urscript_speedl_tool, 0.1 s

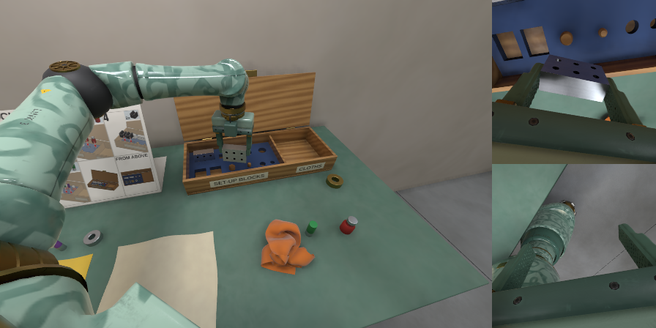R 352 239 -10, 0 100 0, 90 0 -43, 110. L -35 352 443, 0 100 -1, 99 0 -15, 76. Base. Head 26 43. Camera 1346, 0 68 73, 100 0 0

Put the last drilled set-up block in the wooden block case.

speedl(in_tool([0.000, 0.000, 0.000, 0.00, 0.00, 0.00]), a=5) # right
rq_move(0) # right
speedl(in_tool([0.077, -0.041, -0.004, 0.00, -0.04, -0.60]), a=5) # left
rq_move(102) # left
set_base([0.000, 0.000, 0.00])
set_head([0.00, 0.00])
